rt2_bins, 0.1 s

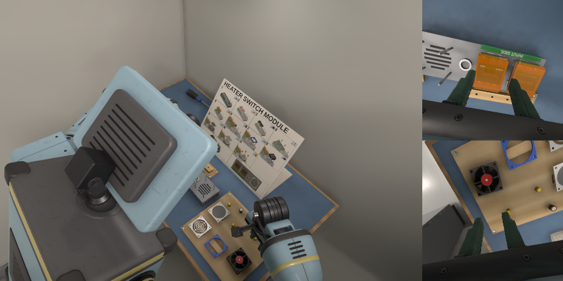R 427 -245 120, 1 1 -100, 17 99 1, 31. L 448 143 85, 0 0 -100, 2 100 0, 55. Base. Camera 90 -377 973, 43 48 -76, 77 -64 4

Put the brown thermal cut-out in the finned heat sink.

0 134 139 125 129 128 104 183 128 146 134 128 128 128 127 128 128 128
